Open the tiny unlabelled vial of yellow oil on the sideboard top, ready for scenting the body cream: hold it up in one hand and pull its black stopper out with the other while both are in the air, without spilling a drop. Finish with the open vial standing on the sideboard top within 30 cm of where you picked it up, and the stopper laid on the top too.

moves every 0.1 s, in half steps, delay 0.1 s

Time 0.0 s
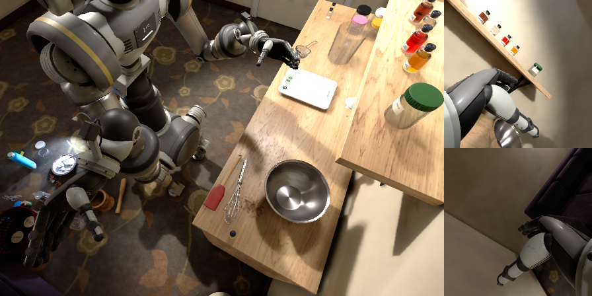C563 R439591260531501405406513469081t513490603i518589604m503590605r489590602l476588586e436666320 L534616378488492401403520510081t513510603i518411604m503411605r489410602l476412586e476679465

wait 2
Li501500500r500509501l500502501
R500500500 Lm501500500r500536496l502520506
Li502500500m502500500r502554473l505545497
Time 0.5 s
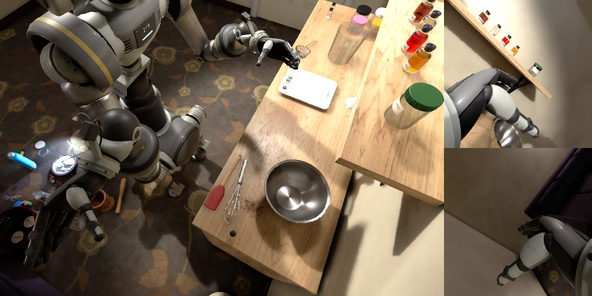C563 R439591260531501405406513469081t513490603i518589604m503590605r489590602l476588586e436666320 L534616378488492401403520510081t513510603i518411604m503411605r489415603l477414587e476679465

Lr502545457l506552473
Lr502521461l504534460
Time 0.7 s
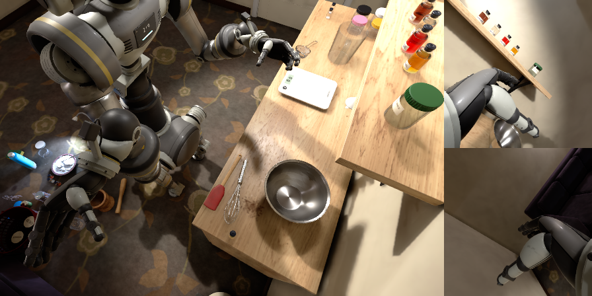C563 R439591260531501405406513469081t513490603i518589604m503590605r489590602l476588586e436666320 L534616378488492401403520510081t513510603i519411604m505411605r490457588l479445589e476679465

hold
Ll500500487
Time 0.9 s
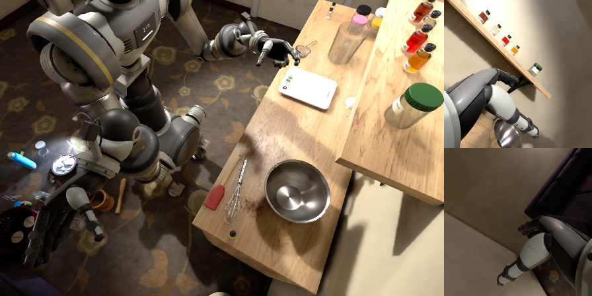C563 R439591260531501405406513469081t513490603i518589604m503590605r489590602l476588586e436666320 L534616378488492401403520510081t513510603i520411604m505411605r491467561l482469558e476679465

Lr500500498l500499497
Rm500499500 Lr500500498l500500498
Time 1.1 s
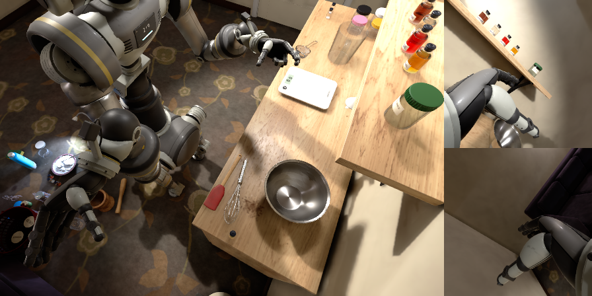C563 R439591260531501405406513469081t513490603i518589604m503590605r489590602l476588586e436666320 L534616378488492401403520510081t513511603i520411604m505411605r491467558l482468552e476679465

Ri498500500m500484499r500491501l500498501
Ri496500500m500463488r500464495l502480506
Ri496500500m501453468r502446473l505455497 Lr500500499
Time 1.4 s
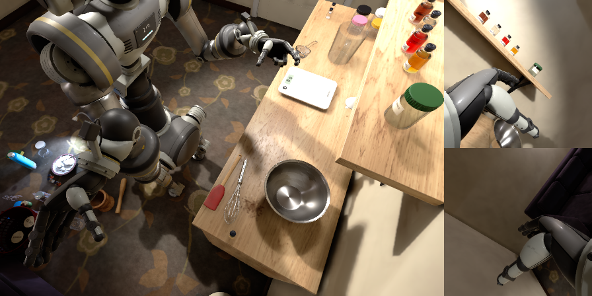C563 R439591260531501405406513469081t513490603i517589604m503580605r489585603l476586587e436666320 L534616378488492401403520510081t513511603i520411604m505411605r491467557l482468551e476679465

Ri497500500m502464463r502456456l506448473
Rm502483472l504466460
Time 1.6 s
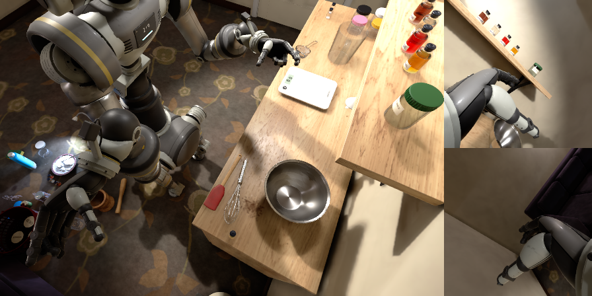C563 R439591260531501405406513469069t513490603i514589604m504553593r489554597l478566591e436666320 L534616378488492401403520510081t513511603i520411604m505411605r491467556l482468550e476679465

Rm501496488
Rm500499494l500500488
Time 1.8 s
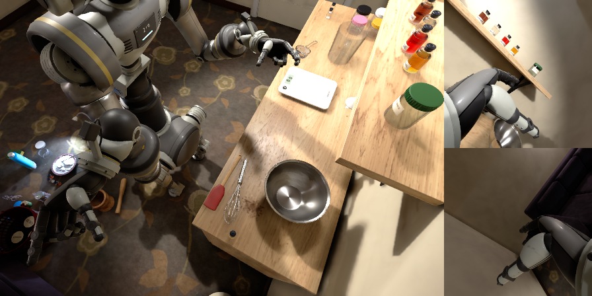C563 R439591260531501405406513469061t513490603i513589604m505537567r491533561l482531558e436666320 L534616378488492401403520510081t513511603i520411604m505411605r491467556l482468550e476679465

Rm500500496r500501495l500501495 Li500501501
R506512498500500503500t500503501i500497501 Lt500496501i500506501m500504500
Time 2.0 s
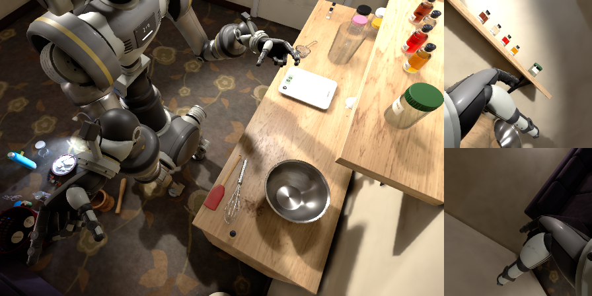C563 R439591260531501405406513469061t513489603i513589604m505537564r491533559l482532553e436666320 L534616378488492401403520510081t513511603i520411604m505411605r491467556l482468550e476679465

R516528497498498507500t500507501i500493501 L500502497503500500500t500493501i500510501m500507500
R527552496496494514500t500510501i500490501 L499506496507502499500t500490501i500511500m500510500
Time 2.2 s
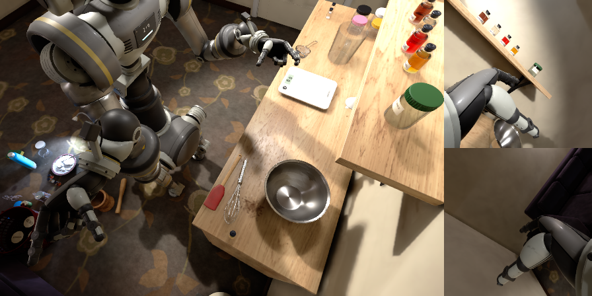C563 R440593260531501405406512469059t513491604i513587604m505537562r491534556l482533550e434668322 L534616378488493401403520510081t513509604i520416606m505413605r491467556l482468550e477679465

R538572493492492519500t500511500i500490500 L499506493509504498500t500490500m500511500
R545586492490490523500t500511500i500490500 L499508493509504498500t500489500i500506499m500511500
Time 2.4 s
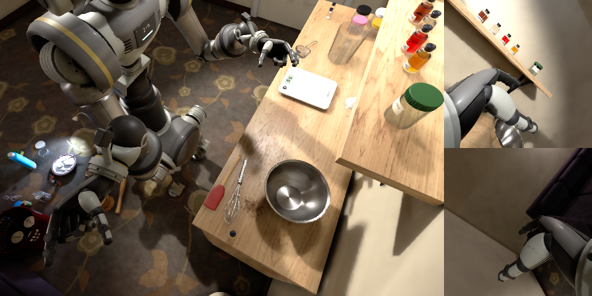C563 R443597259533501406406507467051t513496605i513582605m505537562r491534555l482533550e431671325 L534616378488495401403520511072t513504604i520422606m505417605r491467556l482468550e477678465

R548590492490486526500t500511500i500490500 L500508490512504498500t500489500i500507500m500511500
R546588494488482527500t500507500i500494500 L498510488513504497500t500489500i500510500m500511500
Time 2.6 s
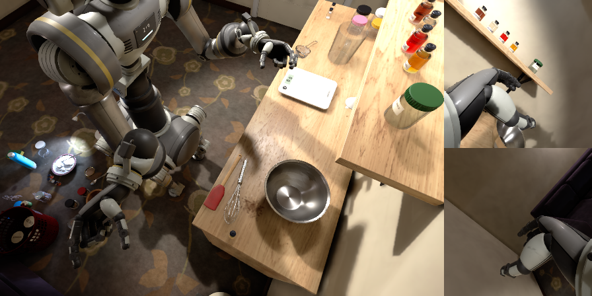C563 R449609258537501407407495463039t513504604i513574605m505537562r491534555l482533550e418678334 L534618377486499401403520514057t513496604i520426605m505426605r491467556l482468550e480677466

R545584495486480527500t500505500i500494500 L497510487513504497500t500489500i500511500m500511500
R542578495484478525500t500503500i500496500 L497512487516504497500t500496500i500505500m500505500
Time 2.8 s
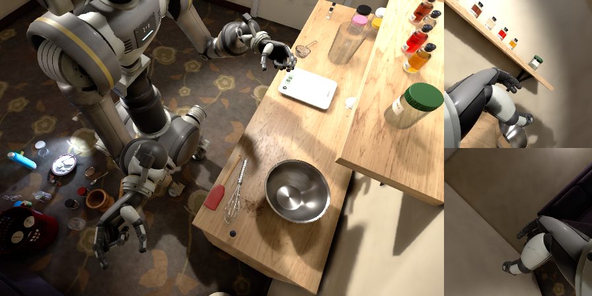C563 R453616258542501409410487458032t513509604i513570605m505537562r491534555l482533550e413680336 L534618376485503401403520516048t513491605i520431605m505431605r491467556l482468550e481677467

R539574494486476524500t500503500 L499512486516506497500t501487498i500506499m500506498r500499498l500499499
R536568497488474523500t500501500 L499512486516506497500t500501500i500501500m500501500r500499500
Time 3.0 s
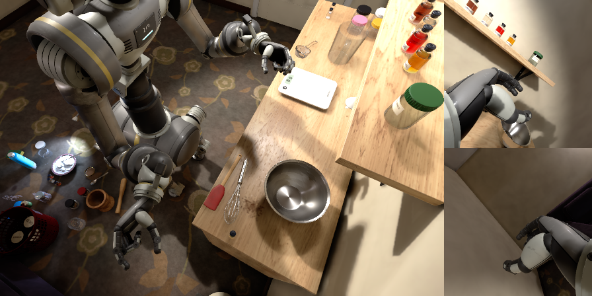C563 R459627257551500414417473451028t513511604i513567605m505537562r491534555l482533550e400681339 L533620374483511402404520519036t513485604i520437605m505437605r491467556l482468550e485675468

R534564498489472522500t501511499i501488499m500500499r500500499 L499512486516504497500t500499500i500504500m500503500
R530560496489470519500t500501500i500499500m500499500r500499500 L499512486516504497500t500498500i500501500m500501500l501500500
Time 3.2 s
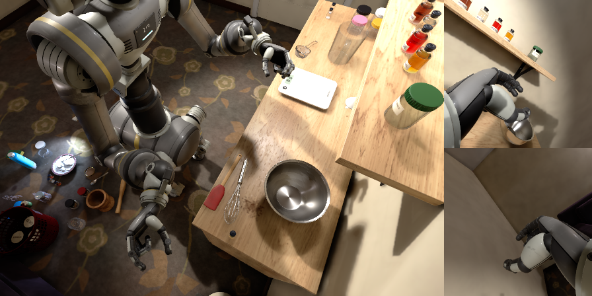C563 R463634257559501419425464445027t513512604i513566605m505537562r491534555l482533550e393680339 L533622372481516403405520522031t513482604i520438605m505438605r491466555l482467549e487674468

R529558495489470519500t500507499i500494499m500500499 L499512486516506497500t502478494i499510498m500510497r500500498l501500499
R529554497491470518500t499496500i499506500m500500501r500500501 L496512485516506497500t499500500i500501500m500501500r500501500l500500501
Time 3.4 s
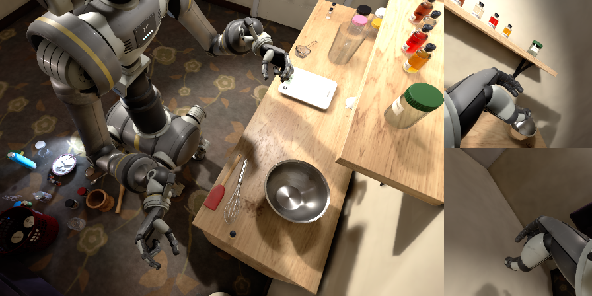C563 R466639257566502425432458440019t513517604i514560605m505537562r491534555l482533550e390679339 L533623371480521404405520524031t513483604i520440605m505439605r491466556l482467549e488673468

R527550499494470518500 L497512487516504497500t500498500i500502500m500501500
R526548497494468518500 L499514486516504497500t499510503i501496501m500496502r500500501
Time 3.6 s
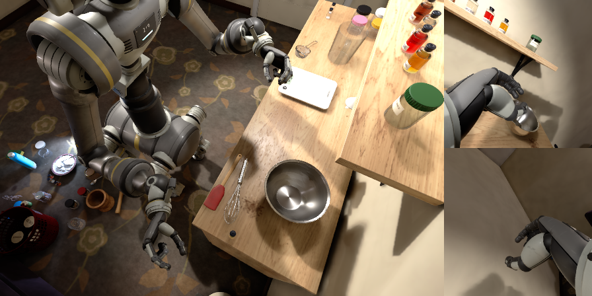C563 R470647257575505434445450433021t513516604i513562605m505536562r491534555l482533550e382676336 L532625369477528407406519528018t513474603i519444605m505443604r492466555l482467549e492671467

R526546497494468518500e460474466 L499512486516506497500
R524542498495468517500 L499512486516506497500
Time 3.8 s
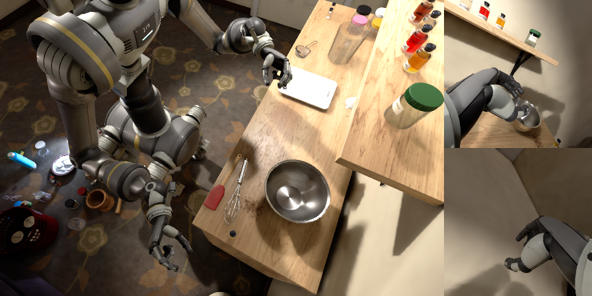C563 R474652257582509444457445428025t512513604i513565605m505536563r491534556l482533550e378674332 L532626368476534409407518531024t513478604i520442605m505441605r492467556l482467550e495670467

R523540500497466515500 L499512486516506497500
R523538500500466516500 L497512484516506497500
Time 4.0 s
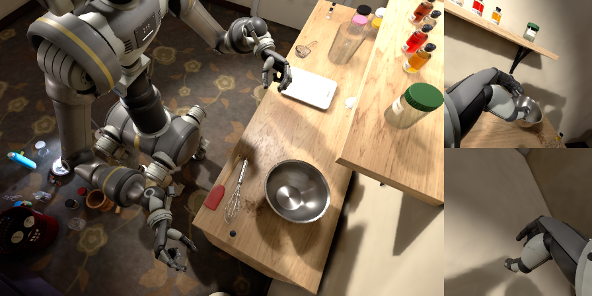C563 R476657257588513454469442425025t512513604i513566605m505537563r491534556l482533550e375671329 L532628366475539412407517534027t513480605i520441605m505441605r492466556l482467550e498668466

R523538500501468517500 L499512486516504497500
R523536500501468517500 L499512486516504497500
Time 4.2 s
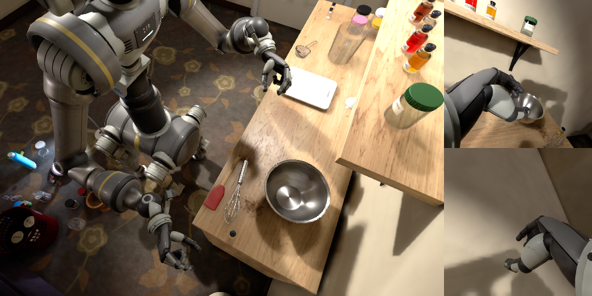C563 R479661258592518465482440422026t512513604i513566605m505537563r491534556l482533550e373668325 L532629365473545415408515537027t513480605i520441605m505441605r492466556l482467550e500667465

R521532501504468517500 L499512486516506497500
R520530499504468517500 L497514484516506497500
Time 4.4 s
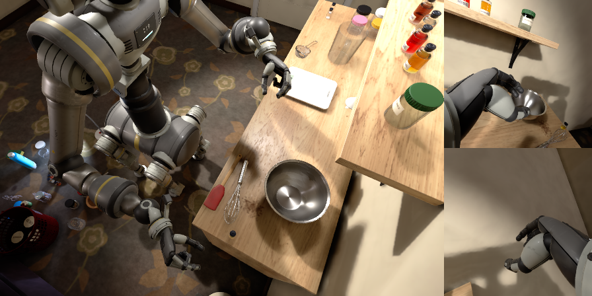C563 R482665258594525477496440420026t512513604i513566605m505537563r491534556l482533550e372666322 L532631363472550418409514539027t513480605i520441605m505441605r492466556l482467550e503665464

R518528501504468517500 L497514484516504497500
R520528502505470519500 L499512486516504497500
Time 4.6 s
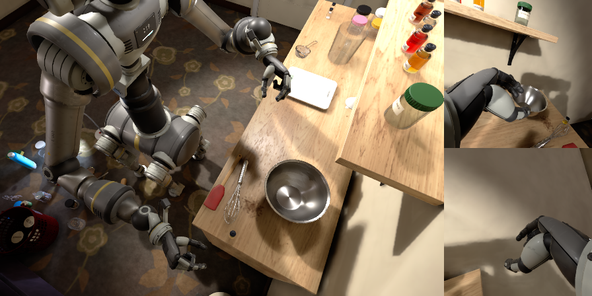C563 R484669259594531488509441420026t512513604i513566605m505537563r491534556l482533550e372663318 L531633362471555422410512542027t513480605i520441605m505441605r492466556l482467550e505664462

R521526501506470521500 L497512487516506497500
R521524501508470522500 L497512487516506497500
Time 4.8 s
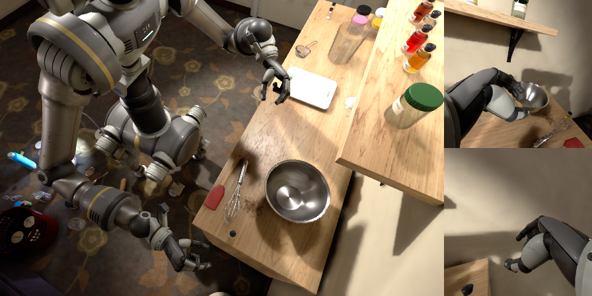C563 R485671259593536497519443420026t512513604i513566605m505537563r491534556l482533550e372660314 L531634361471559425411511544027t513480605i520441605m505441605r492466556l482467550e506663462

R520522502508470522500 L497512484516504497500
R519522505510472522500 L497512484516504497500
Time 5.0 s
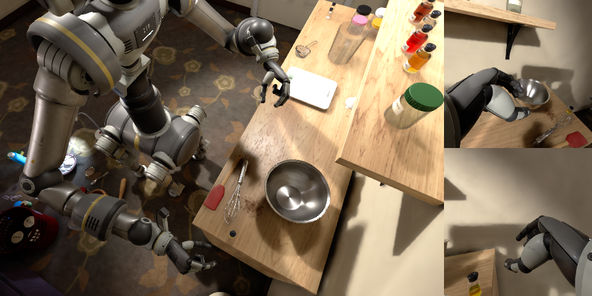C563 R488675260588546511536449422026t512513604i513566605m505537563r491534556l482533550e373643298 L531636359469565430412509547027t513480605i520441605m505441605r492466556l482467550e509661459

R519522505513474523500 L499512486515506496500
R518520506515476522500 L500512487513506497500
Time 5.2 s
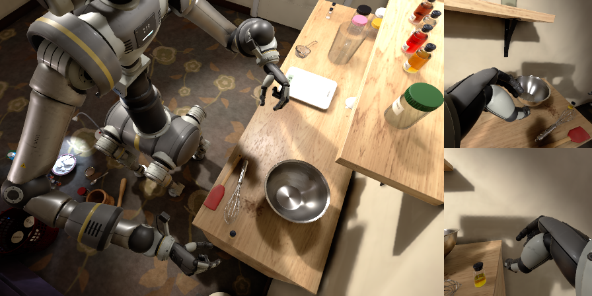C563 R490677261583552522548455425026t512513604i513566605m505537563r491534556l482533550e377634291 L530637357469569435413507549027t513480605i520441605m505441605r492466556l482467550e511660457

R517518505516478520500 L498510488512504498500
R515520506519480521500 L498506491510502500500
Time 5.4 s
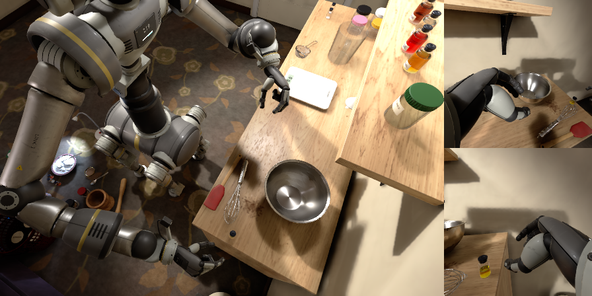C563 R492679261576557531558463427026t512513604i513566605m505537563r491534556l482533550e382627287 L530639356468572439414505551027t513480605i520441605m505441605r492466556l482467550e512658455

R516520507522482521500 L498506491507502499500
R516520507525484521500e545476482 L499506493507502499500
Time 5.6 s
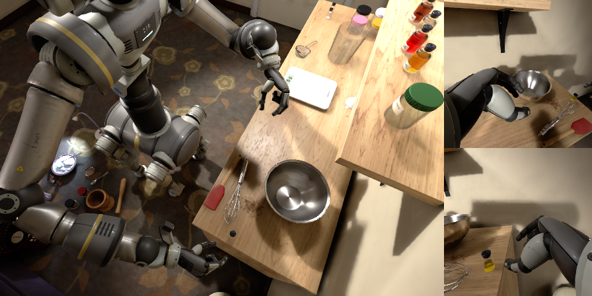C563 R493682262569560541565473429026t512513604i513566605m505537563r491534556l482533550e387623284 L530639355468575442414504552027t513480605i520441605m505441605r492466556l482467550e513658454

R516518510526486520500 L501504494
R513516510525490516500 L499502496504502499500
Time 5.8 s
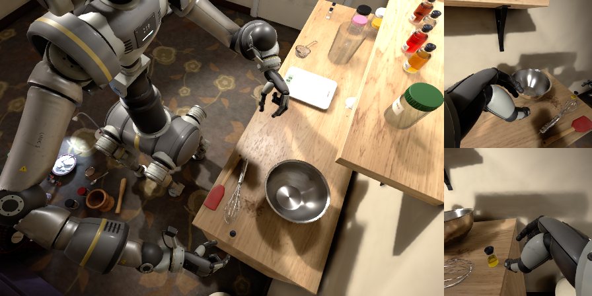C563 R495683263564560548570481431026t512513604i513566605m505537563r491534556l482533550e389622283 L530640355468576443415503552027t513480605i520441605m505441605r492466556l482467550e513657454

R509508505519494511500
R507506505512496508500 L500500500500500500500
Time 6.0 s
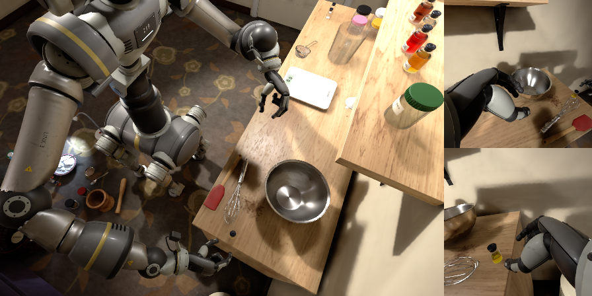C563 R496685264557559557574494433026t512513604i513566605m505537563r491534556l482533550e395620282 L530640354468577445415502553027t513480605i520441605m505441605r492466556l482467550e514657453

hold
hold
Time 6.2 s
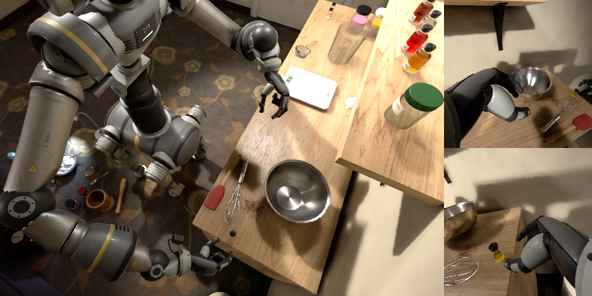C563 R496686265555558560574498433026t512513604i513566605m505537563r491534556l482533550e396620281 L530640354467577445415502553027t513480605i520441605m505441605r492466556l482467550e514657453

hold
R507506512
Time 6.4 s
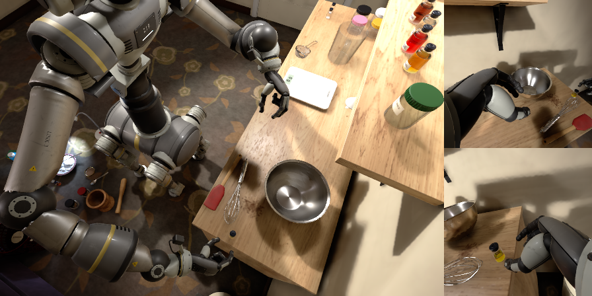C563 R497686265555558560574498433026t512513604i513566605m505537563r491534556l482533550e396620281 L530640354468577444415502553027t513480605i520441605m505441605r492466556l482467550e514657453

R517512525
R526518533
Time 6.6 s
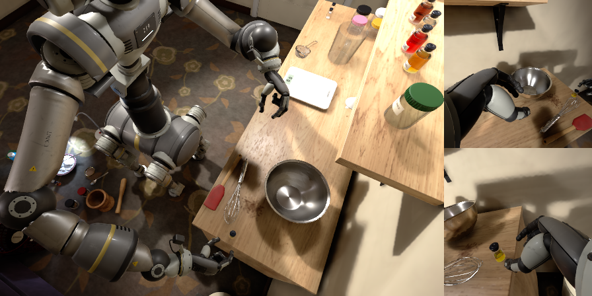C563 R497686266555558560574498433026t512513604i513566605m505537563r491534556l482533550e396620281 L530640354468577444415502553027t513480605i520441605m505441605r492466556l482467550e514657453

R528524532
R524524527
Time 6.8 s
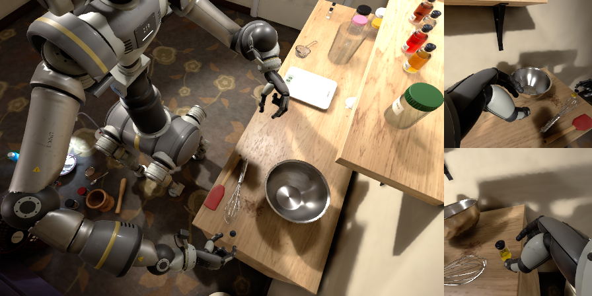C563 R501689270555558560574498433026t512513604i513566605m505537563r491534556l482533550e399623282 L530640354468577444415502553027t513480605i520441605m505441605r492466556l482467550e514657453

R519518521
R510508510
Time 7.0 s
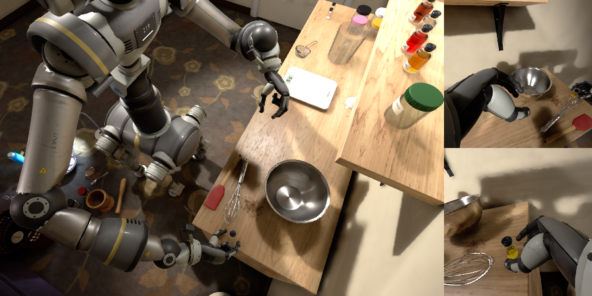C563 R503691273555558560574498433026t512513604i513566605m505537563r491534556l482533550e400625282 L530640354468577445415502553027t513480605i520441605m505441605r492466556l482467550e514657453

hold
R500500500
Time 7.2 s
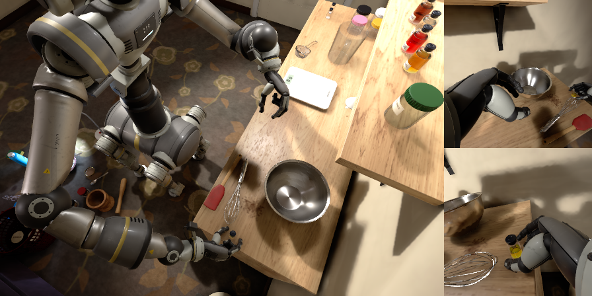C563 R504692274555558560574498433026t512513604i513566605m505537563r491534556l482533550e401625282 L530640354468577444415502553027t513480605i520441605m505441605r492466556l482467550e514657453

hold
Rt500502500i500499500
Rt500505500i500495500
hold
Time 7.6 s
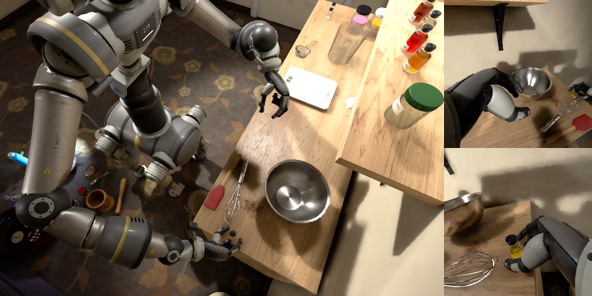C563 R504692274555558560574498433025t512513604i513565605m505537563r491534556l482533550e401625282 L530640354468577444415502553027t513480605i520441605m505441605r492466556l482467550e514657453

Rt500504500
Rt500504500i500496500
